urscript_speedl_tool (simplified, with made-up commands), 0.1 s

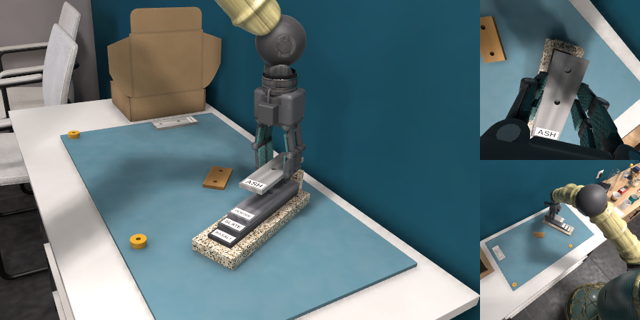R 94 386 776, 7 100 0, 81 -5 -58, 49. Base. Camera 515, 2 45 89, 100 -5 0

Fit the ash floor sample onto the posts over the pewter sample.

speedl(in_tool([0.005, -0.010, 0.020, 0.00, 0.00, 0.00]), a=5)
rq_move(169)
set_base([0.000, 0.000, 0.00])
